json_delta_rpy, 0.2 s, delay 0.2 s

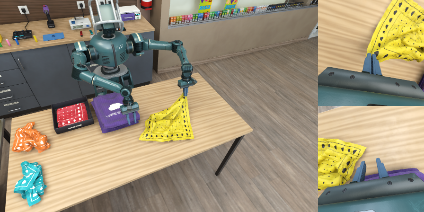R 628 -48 127, 41 -1 -91, -1 -100 1, 31. L 557 396 152, 23 -1 -97, -3 -100 0, 2. Base. Camera 1398 -287 1102, -61 34 -72, 43 90 6

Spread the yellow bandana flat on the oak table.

{"left": {"position": {"x": -29.2, "y": 4.8, "z": -0.3}, "rotation": {"roll": 0.0, "pitch": 1.4, "yaw": 1.3}, "grip": 0.00}}
